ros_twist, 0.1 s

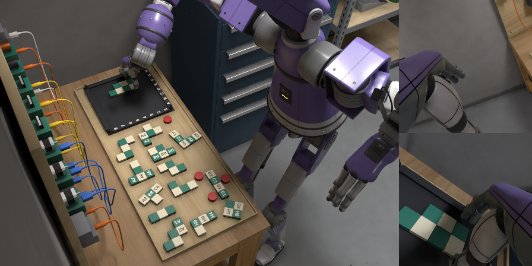R 283 -529 44, 0 0 -100, -19 -98 0, 62, tips 15 8 125, 24 85 125, 6 85 125, -10 40 66. L 302 384 433, 0 0 -100, -100 0 0, 96, tips 15 12 123, 21 -106 124, 4 -106 125, -13 -107 122. Base. Camera 914 570 1260, -42 -47 -77, -76 65 2

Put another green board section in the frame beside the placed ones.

right_twist: {linear: {x: 0.024, y: 0.075, z: 0.046}, angular: {x: 0.00, y: 0.01, z: 0.49}}
right_gripper: {position: 0.062}
right_thumb: {thumb_x: 0.000, thumb_y: 0.000, thumb_z: 0.000}
right_index: {index_x: 0.000, index_y: 0.000, index_z: 0.000}
right_middle: {middle_x: 0.000, middle_y: 0.000, middle_z: 0.000}
right_ring: {ring_x: 0.000, ring_y: 0.000, ring_z: 0.000}
left_twist: {linear: {x: 0.000, y: 0.000, z: 0.000}, angular: {x: 0.00, y: 0.00, z: 0.00}}
left_gripper: {position: 0.096}
left_thumb: {thumb_x: 0.000, thumb_y: 0.000, thumb_z: 0.000}
left_index: {index_x: 0.000, index_y: 0.000, index_z: 0.000}
left_middle: {middle_x: 0.000, middle_y: 0.000, middle_z: 0.000}
left_ring: {ring_x: 0.000, ring_y: 0.000, ring_z: 0.000}
cmd_vel: {linear: {x: 0.000, y: 0.000}, angular: {z: 0.00}}
